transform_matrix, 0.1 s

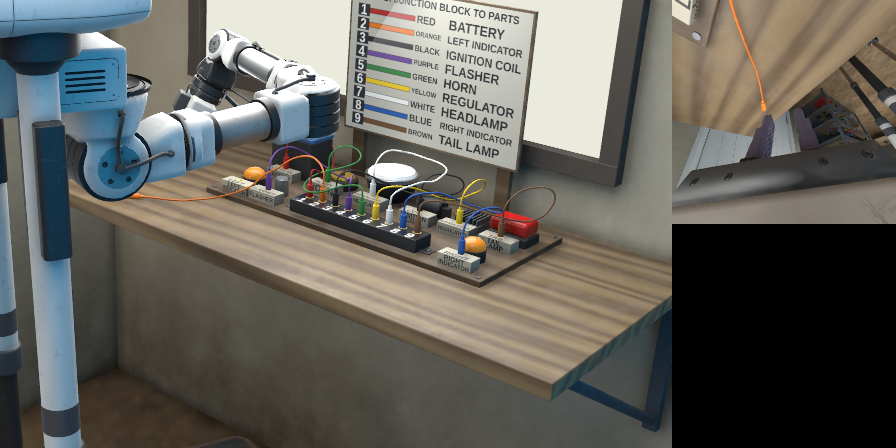R 526 442 115, -43 15 -89, -33 -94 0, 29. Base. Camera -218 -1372 727, 49 80 -36, 86 -51 5
matrix: 0.840 -0.328 -0.432 0.526 -0.293 -0.945 0.147 0.442 -0.456 0.003 -0.890 0.115; gripper: 0.029
base: 0.000 0.000 0.000

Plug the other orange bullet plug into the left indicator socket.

matrix: 0.740 -0.409 -0.533 0.508 -0.332 -0.913 0.239 0.474 -0.585 0.000 -0.811 0.105
